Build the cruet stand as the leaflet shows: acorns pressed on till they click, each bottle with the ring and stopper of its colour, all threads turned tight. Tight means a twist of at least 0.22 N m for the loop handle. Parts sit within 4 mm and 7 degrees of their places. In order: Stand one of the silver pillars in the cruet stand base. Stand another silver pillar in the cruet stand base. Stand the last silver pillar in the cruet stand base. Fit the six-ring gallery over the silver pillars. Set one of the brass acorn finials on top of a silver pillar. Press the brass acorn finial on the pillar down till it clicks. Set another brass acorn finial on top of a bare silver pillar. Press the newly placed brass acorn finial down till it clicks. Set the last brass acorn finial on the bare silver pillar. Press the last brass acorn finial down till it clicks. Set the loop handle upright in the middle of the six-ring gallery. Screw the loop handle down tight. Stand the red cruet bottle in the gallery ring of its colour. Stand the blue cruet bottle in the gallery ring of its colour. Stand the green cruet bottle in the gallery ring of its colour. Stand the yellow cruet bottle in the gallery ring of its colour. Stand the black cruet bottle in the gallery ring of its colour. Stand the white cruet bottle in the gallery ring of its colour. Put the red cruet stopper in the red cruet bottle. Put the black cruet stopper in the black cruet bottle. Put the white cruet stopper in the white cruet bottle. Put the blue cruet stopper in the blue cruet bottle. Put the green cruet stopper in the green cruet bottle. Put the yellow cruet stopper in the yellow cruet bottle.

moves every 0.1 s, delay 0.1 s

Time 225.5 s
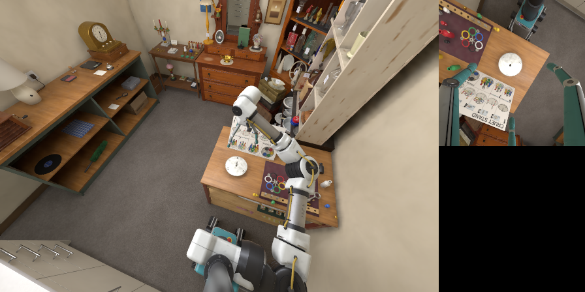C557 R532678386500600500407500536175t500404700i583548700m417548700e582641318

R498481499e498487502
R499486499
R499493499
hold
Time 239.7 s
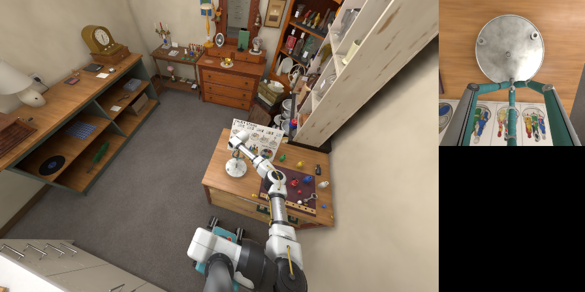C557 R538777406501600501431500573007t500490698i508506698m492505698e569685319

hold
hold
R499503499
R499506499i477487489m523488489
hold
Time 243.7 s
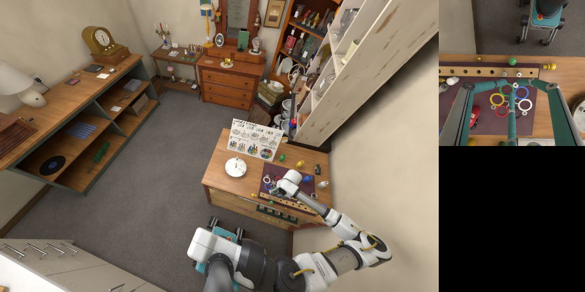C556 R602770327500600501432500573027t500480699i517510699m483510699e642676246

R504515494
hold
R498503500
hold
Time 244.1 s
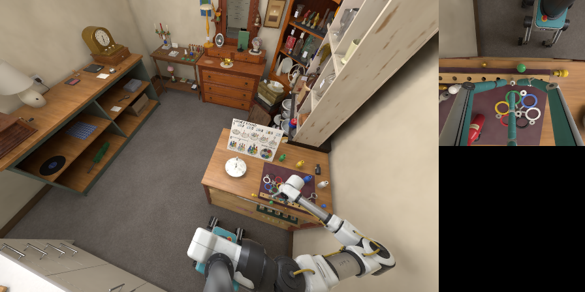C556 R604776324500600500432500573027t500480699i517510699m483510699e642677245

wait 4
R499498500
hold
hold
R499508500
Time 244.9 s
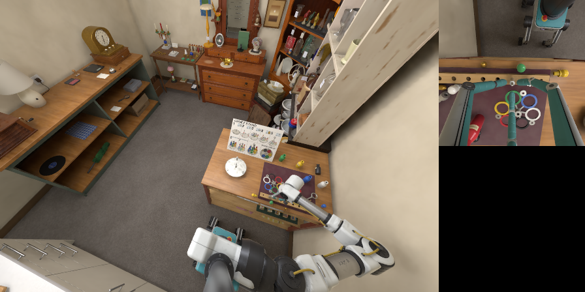C556 R604776324500600500432500573027t500480699i517510699m483510699e642677245

R498517501
R498523501
R498522501
R499514500
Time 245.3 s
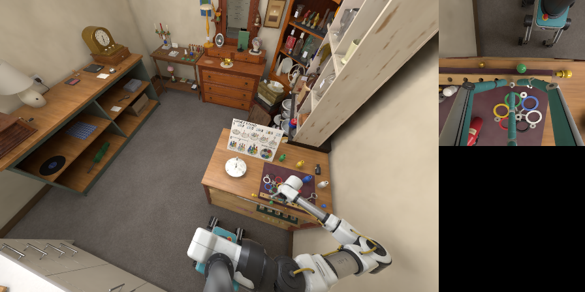C556 R604781324500600500432500573027t500480699i517510699m483510699e641680246

Re500499501
R499501499
hold
hold
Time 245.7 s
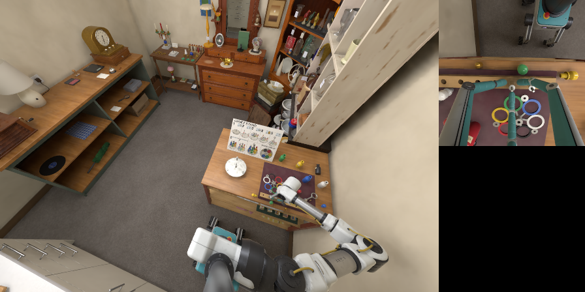C556 R604784324500600500432500573027t500480699i517510699m483510699e641680247

hold
Rt500505500i496497500m504497500
Rt500511500i491494500m509495500
Rt500503499i496497499m504498499
Rt500509497i488493496m512493496
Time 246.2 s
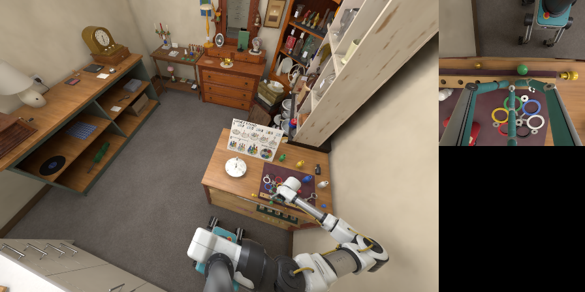C556 R604784324500600500432500573013t500487699i511506699m489506699e641680247

Rt500515494i481489491m519489492
Rt500513496i484491494m516491494
R499492499
R499480500t500512496i485490494
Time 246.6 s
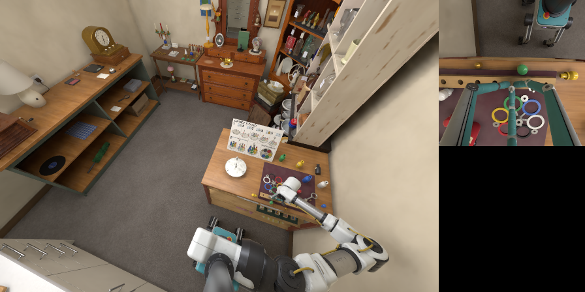C556 R604784324500600500432500573008t500489698i509505698m492505698e641680247

R497465501i484490493m515491494
R494453503500499500500t500513496
R487452506i483489493m516490493
R478461513i483489492
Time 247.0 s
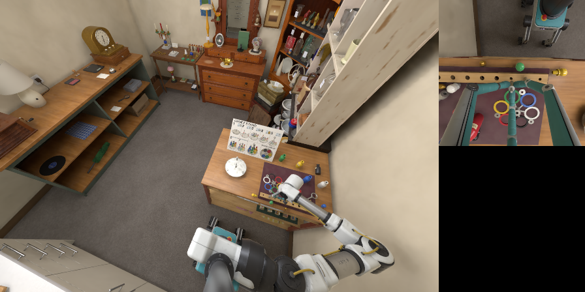C556 R602771326500600500431500573008t500489698i509505698m492505698e642675246

R465474522t500514495m517490492
R451484531i482488492e488503546
R441488538t500515495m518489492e481505559
R436489541i481488491
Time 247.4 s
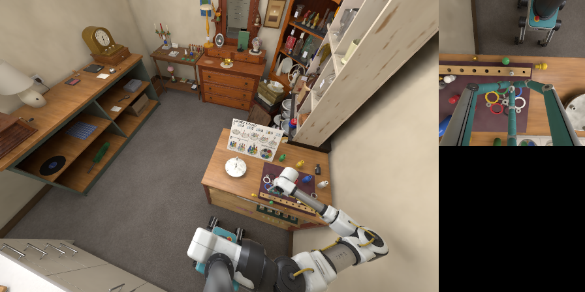C556 R586764336500600500431500573008t500489698i509505698m492505698e638676260

R440491538t500515494m519489491
R449492532
R461494524t500516494i480487490
R473495516i480486490m520488491
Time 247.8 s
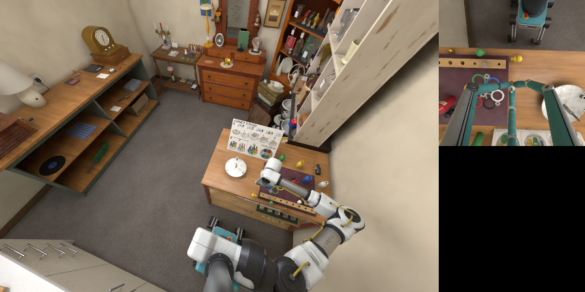C557 R571762346500600500431501573007t500489698i508505698m492505698e631678277

R483496510t500516494i479486490m520487490
hold
hold
hold
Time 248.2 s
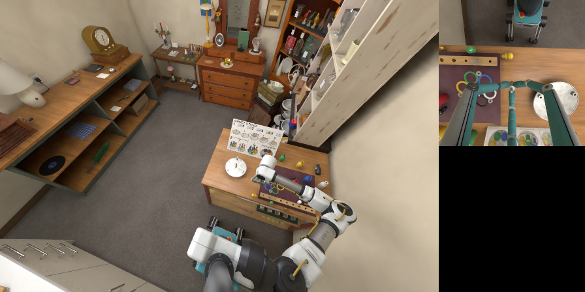C557 R568761348500600500431500573007t500489698i508505698m492505698e628678280

R488501507
R475502515
R457505527e471506537
R445506535e461506546
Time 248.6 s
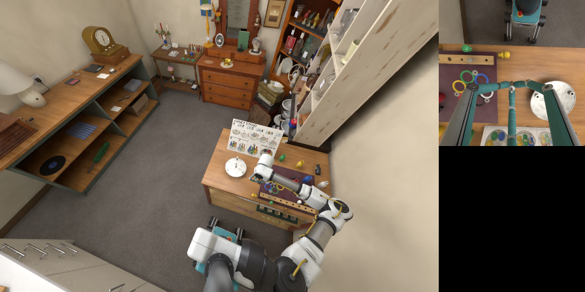C556 R561762353500600500431500573007t500489698i508505698m492505698e623680287

R437507540e452507550
R434507542e447509548
R434508542i479485489m521488490e443509545
R435508541e440507542
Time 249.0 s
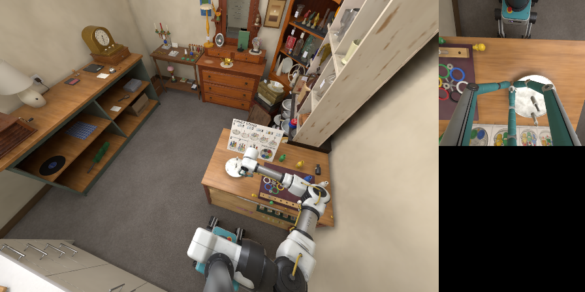C557 R538765368500600499431501573007t500489698i509505698m492505698e606682303

R436508540
R440508538
R451512531
R464516522
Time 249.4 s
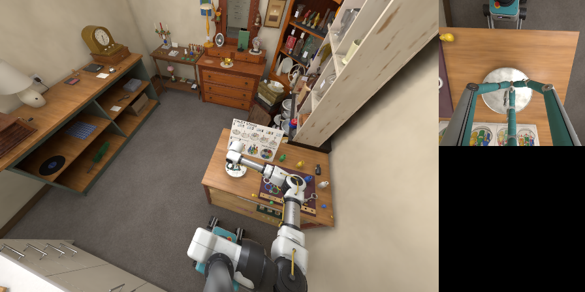C557 R520769379500600499431501573007t500489698i509505698m492505698e586684314

R480518512
R491516505
R498510501
hold
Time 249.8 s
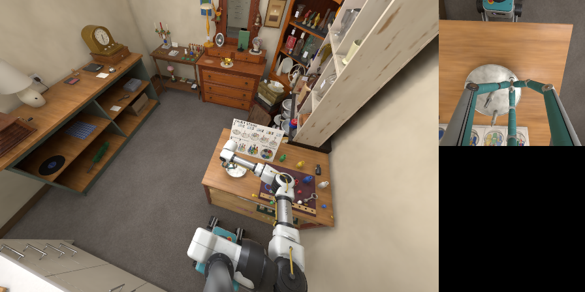C557 R517774382500600500431500573007t500489698i509505698m492505698e580687316

R499501499501500500500
hold
hold
hold
